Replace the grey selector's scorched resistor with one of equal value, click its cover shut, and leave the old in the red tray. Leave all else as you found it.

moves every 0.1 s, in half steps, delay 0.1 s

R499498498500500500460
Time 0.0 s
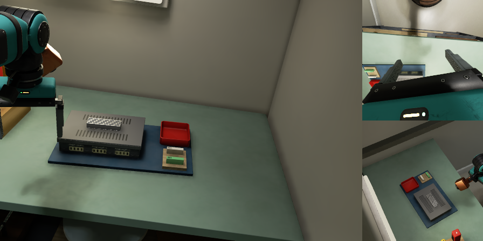C529 R431614420500600500403500476110

R504500509500494500460
R513502528500482500460
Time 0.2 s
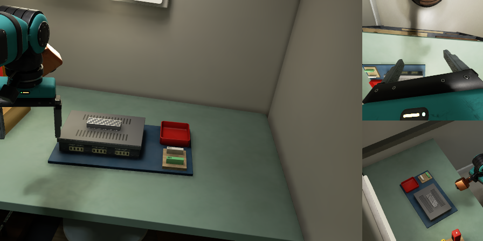C529 R431614420500600500403500476091

R527506560500466500480
R541508592500448500500
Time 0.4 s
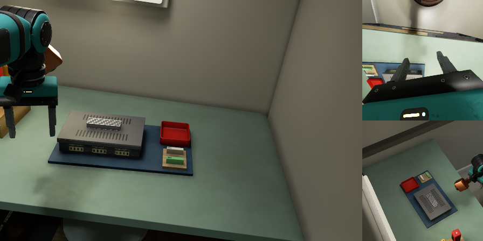C529 R432614422500600500404500470061

R551512614500436500500
R556512625500430500500
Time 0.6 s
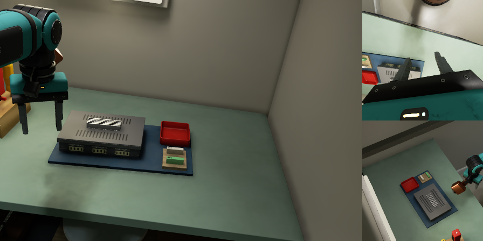C529 R436615431500600500410500456060

R556514625500428500500
R556512625500428500500
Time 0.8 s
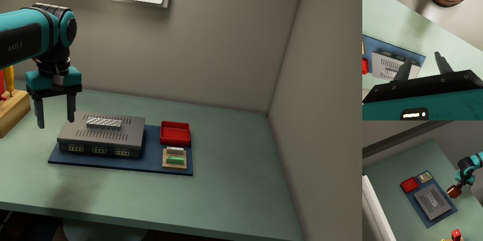C529 R441616442500600500422500438060

R555514626500428500500
R556514628502428499500
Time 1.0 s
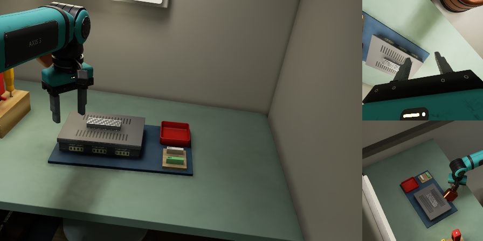C529 R445617452500600499437500423060

R556514625503428500500
R554512619501430502500
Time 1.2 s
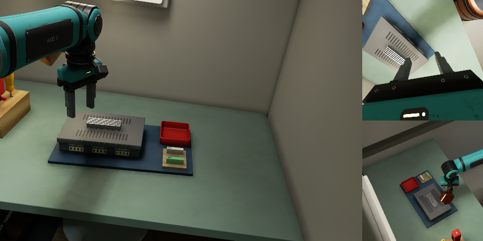C529 R450619464500600500454500411060

R550516613500434500500
R545524606500438500500
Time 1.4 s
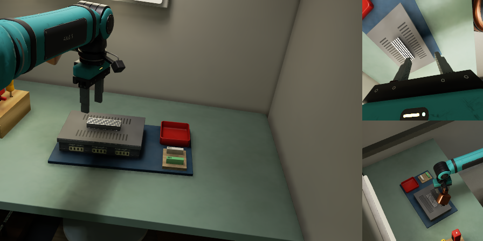C529 R454619471500600500469500405060

R536530585502452499500
R526534558502470499500
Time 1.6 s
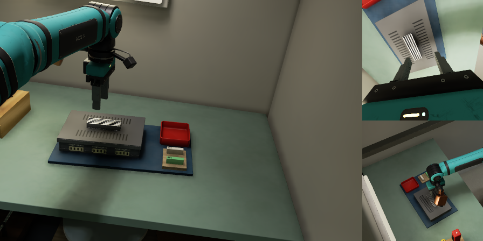C529 R458621481500600500487499401060

R513528530
hold
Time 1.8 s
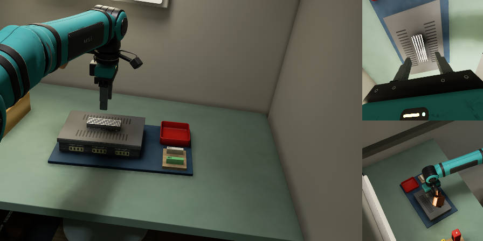C529 R461625488500600500500500400060

hold
R499498498
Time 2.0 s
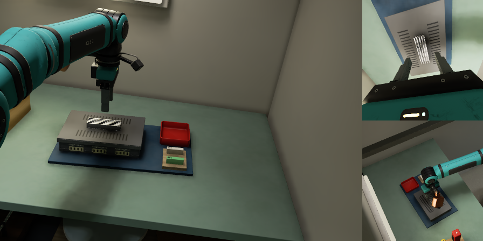C529 R461627489500600500501500400060

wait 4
R499494496
R498494494
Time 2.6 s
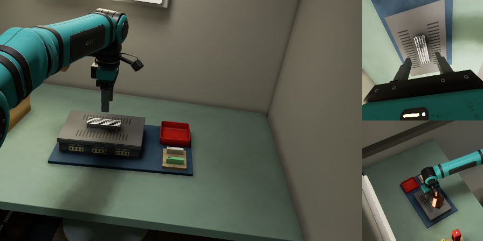C529 R461627489500600500501500400060

hold
hold
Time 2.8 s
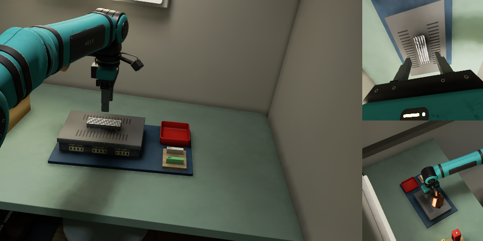C529 R461627489500600500501500400060

hold
R491510502500500500494
R487528502
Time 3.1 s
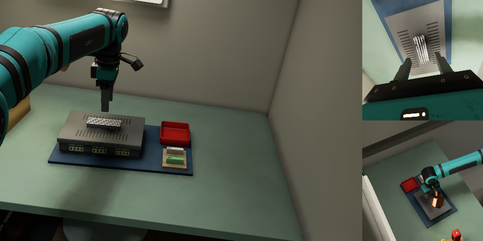C529 R461627489500600500501500400060

R487558502
R493578500
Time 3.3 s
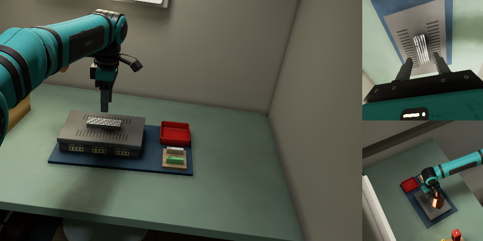C529 R461628489500600500501500400054

R497582500
R499572498
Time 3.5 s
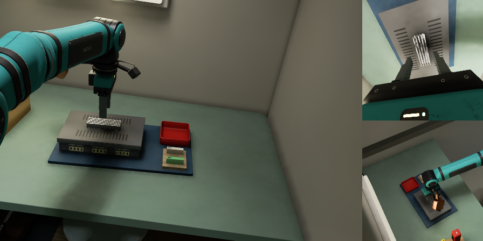C529 R460635489500600500500500400054

R498546497
R498522497
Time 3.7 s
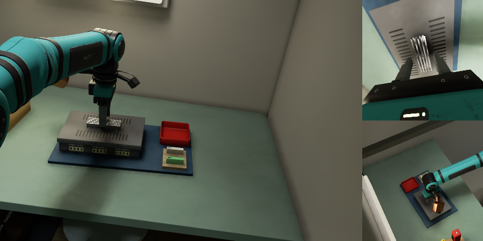C529 R460642489500600500500500400054

hold
hold
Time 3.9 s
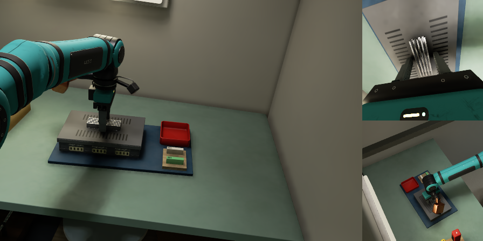C529 R460645489500600500500500400054

R499498498500500500460
R499498498500500500460
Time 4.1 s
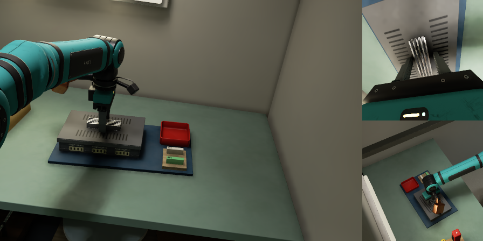C529 R460645489500600500501500400054

R499496498500500500460
R499496498500500500467
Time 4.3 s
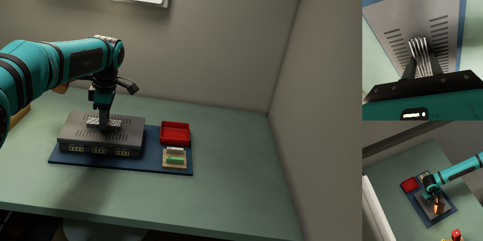C529 R460645489500600500501500400033

hold
R499490498
R499482498
R499468498
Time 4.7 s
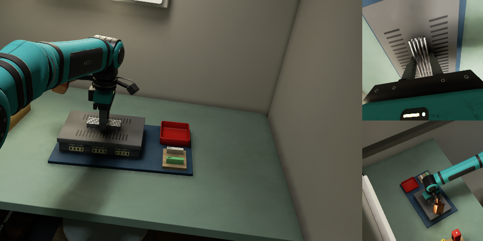C529 R460645489500600500501500400033

R499458498
R499456498
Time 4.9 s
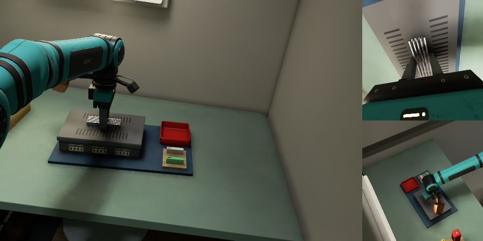C529 R460643489500600500501500400033

R499460498
R499472498
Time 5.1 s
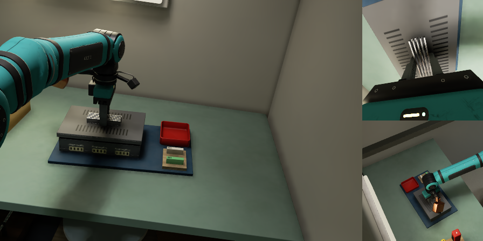C529 R460640489500600500501500400033

hold
hold
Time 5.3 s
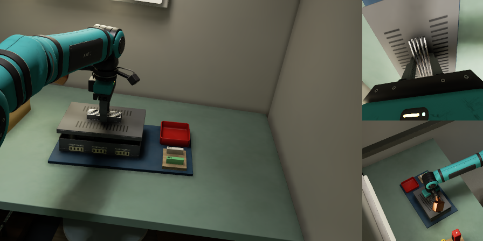C529 R460637489500600500501500400033

hold
R507494480
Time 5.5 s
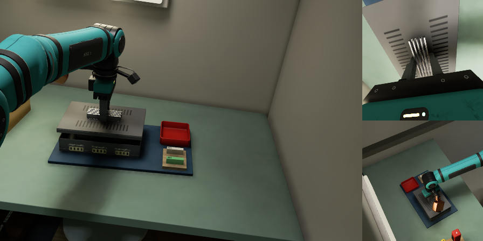C529 R460637489500600500501500400033

R518494457
R532494423
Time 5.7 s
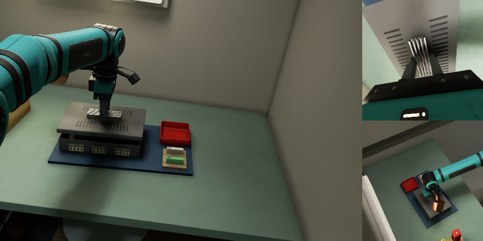C529 R460637488500600500501500400033

R543492398
R548494381
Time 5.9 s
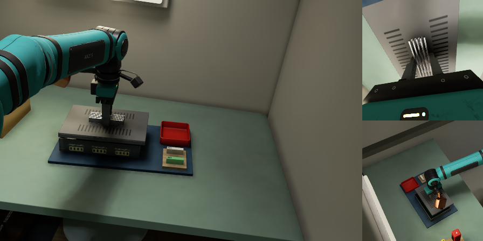C529 R463637482500600500501500400033

R551494374
R552494373
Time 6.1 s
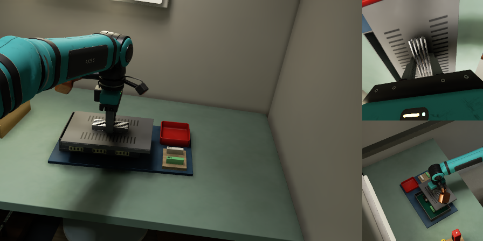C529 R467637474500600500501500400033

R552496373
R554496372
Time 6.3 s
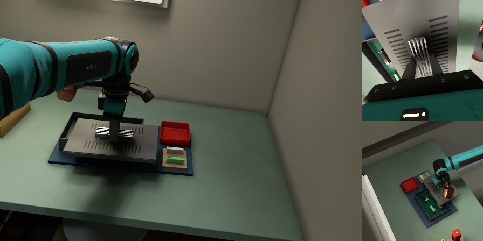C529 R472637461500600500501500400033

R552500376
R549522386
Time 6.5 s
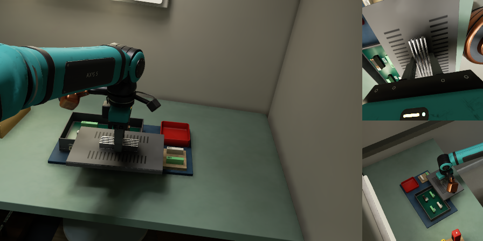C529 R477637451500600500501500400033

R541550402
R527580432
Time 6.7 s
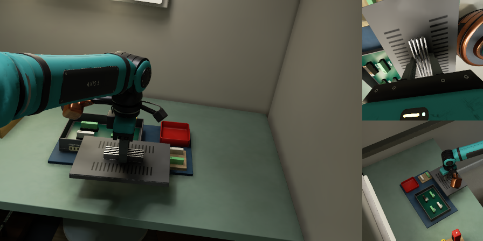C529 R481639441500600500501500400033

R512590463
R504578485
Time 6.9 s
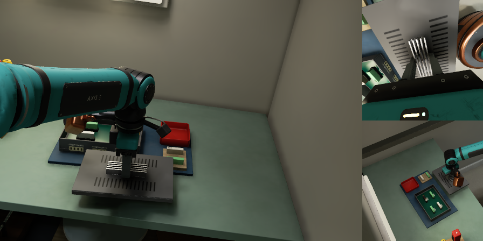C529 R483644436500600500501500400033

R501556494
R499530496
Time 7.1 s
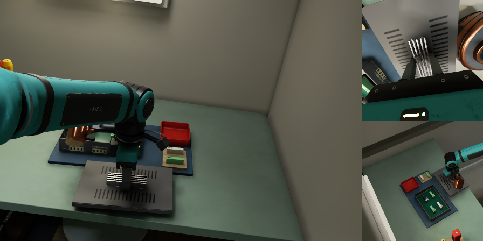C529 R484654435500600500501500400033

R499514498500500500521
hold
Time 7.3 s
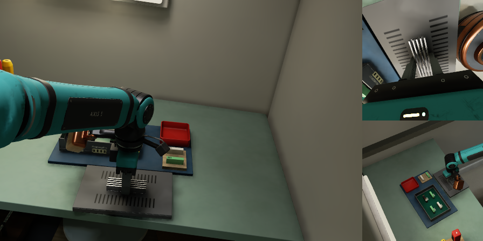C529 R484657435500600500501500400033

hold
hold
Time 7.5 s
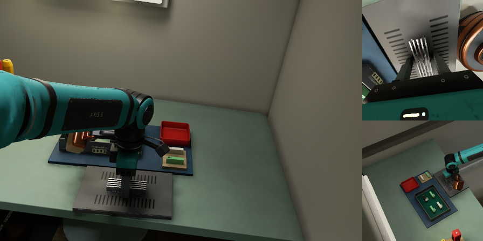C529 R484657435500600499501499400054

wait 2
R498478497
R499454498
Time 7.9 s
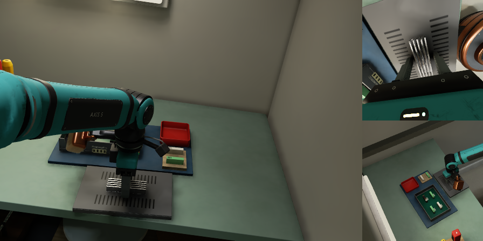C529 R484657435500600499501499400054

R497418502
R491396512
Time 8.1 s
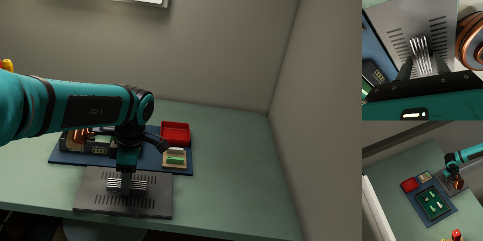C529 R484653435500600500501500400054

R477402540
R463422570
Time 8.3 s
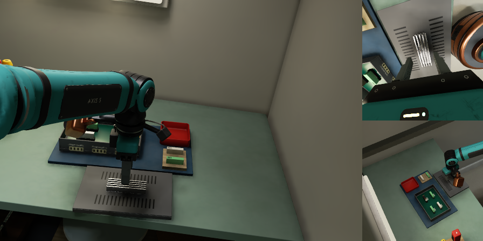C529 R483644436500600500501500400054

R449456598
R441480612
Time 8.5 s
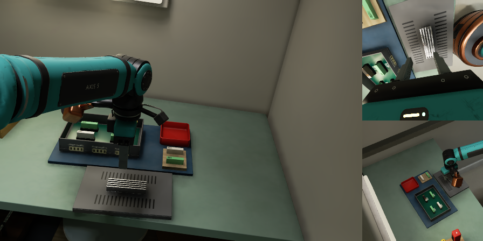C529 R480638442500600500500500400054

R438492617
R438496617
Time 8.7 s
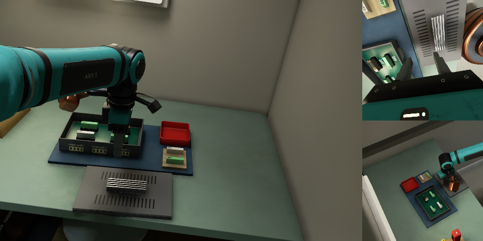C529 R475636452500600499500499400054

R437498620
R438498617
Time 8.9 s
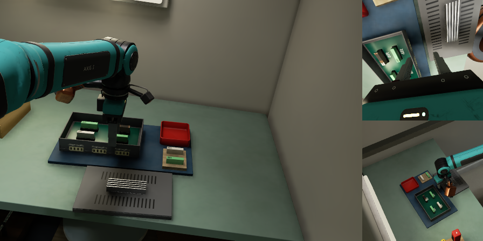C529 R471636460500600499500499400054

R439498616503498500500
R443498608
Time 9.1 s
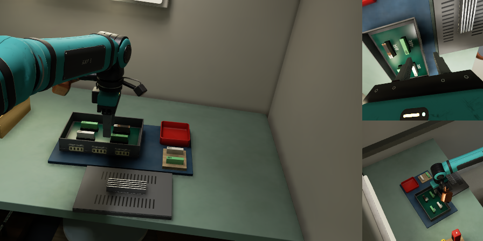C529 R466636470500600499500499400054

R453498588
R465498564
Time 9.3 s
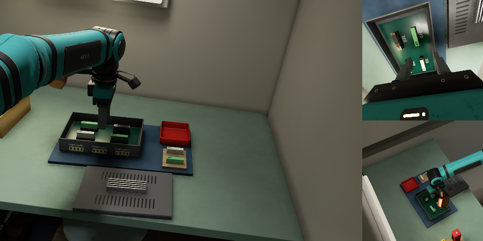C529 R460636482500600499501499400054

R480498533
hold
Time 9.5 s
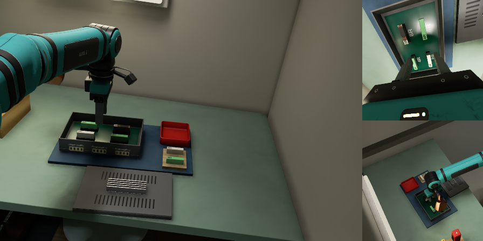C529 R457636487500600500501500400054

hold
R499496498
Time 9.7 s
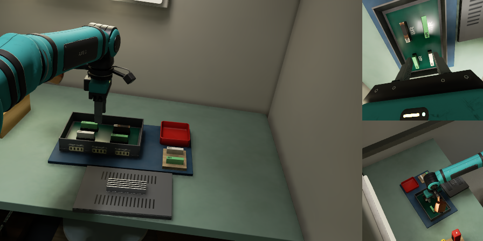C529 R457637488500600500501500400054

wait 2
R515500506500500500474
R533502518
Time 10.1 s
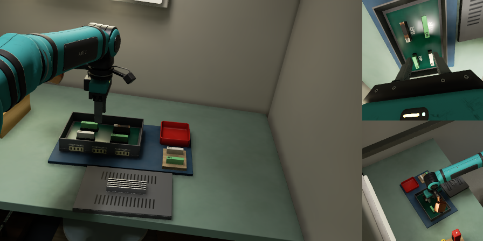C529 R457637488500600500501500400054

R562508533
R578516541
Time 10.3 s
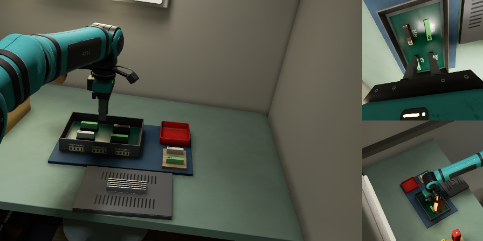C529 R459637489500600500501500400028

R573536538
R552556526
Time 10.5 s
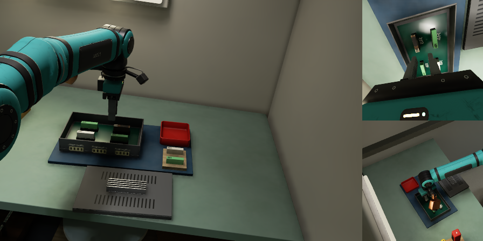C529 R467639494500600500501500400028

R527564512
R511558504
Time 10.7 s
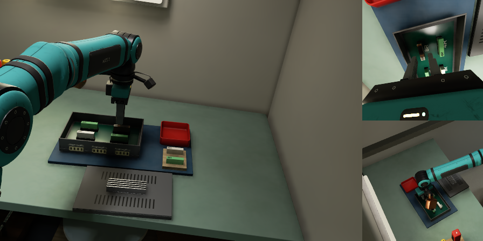C529 R471644496500600500501500400028

R503540500
hold
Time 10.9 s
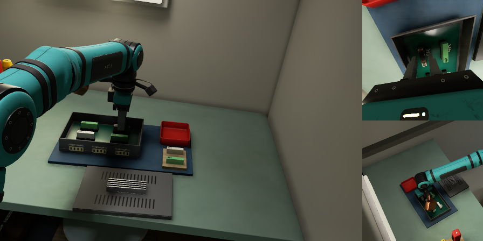C529 R472649497500600500501500400028

hold
R498498497
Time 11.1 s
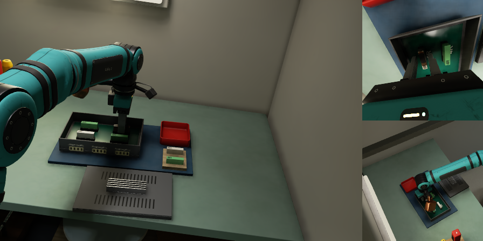C529 R472651497500600500501500400028

R498498497500502500472
hold
